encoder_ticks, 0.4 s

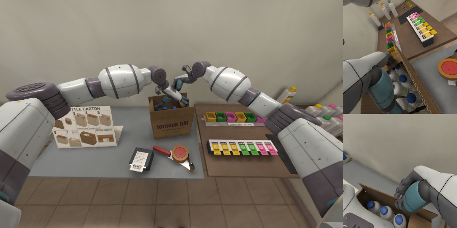R joints 76 33 -64 82 80 -61 36, 787 -12 1058, -31 45 -84, 93 31 -18, 0, tips 21 46 153, 34 66 154, 9 65 154. L joints 89 33 -87 92 90 -62 -23, 682 -1 1014, -2 17 -99, -17 97 17, 119, tips 21 44 130, 30 -159 131, 5 -160 132. Torso joints 551. Base. Head 0 46. Camera 133 0 1532, 70 0 -72, 0 -100 0
2918,2418,1318,2982,2958,1355,2457,0,21,46,153,34,66,154,9,65,154,3065,2419,1060,3097,3071,1345,1783,119,21,44,130,30,-159,131,5,-160,132,551,0,0,2048,2049,2569

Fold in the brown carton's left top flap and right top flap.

2915,2416,1316,2979,2959,1355,2455,0,23,68,145,31,57,150,8,55,148,3056,2465,1107,3131,3128,1375,1746,119,21,44,131,30,-159,131,6,-159,132,552,0,0,2048,2050,2570
